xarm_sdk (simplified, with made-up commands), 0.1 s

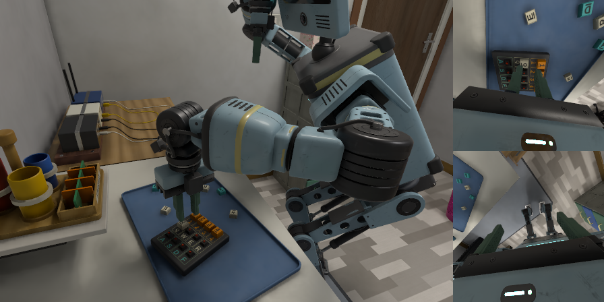R 364 36 325, 0 0 -100, 0 -100 0, 110. L 478 493 65, 0 1 -100, -73 -68 0, 25. Base. Camera 341 932 467, 11 -87 -48, -99 -14 2
right.set_servo_cartesian([363.7, 36.4, 325.4, 180.0, 0.0, 0.0])
right.set_gripper_position(850)
left.set_servo_cartesian([477.6, 493.4, 65.0, -179.8, 0.5, -46.9])
left.set_gripper_position(195)
base.move(0.0, 0.0, 0.0)

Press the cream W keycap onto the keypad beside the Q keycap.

right.set_servo_cartesian([363.6, 36.4, 325.4, 180.0, 0.0, -0.1])
left.set_servo_cartesian([462.8, 483.3, 65.0, -180.3, 0.6, -67.4])
base.move(-0.2, 0.1, 0.0)
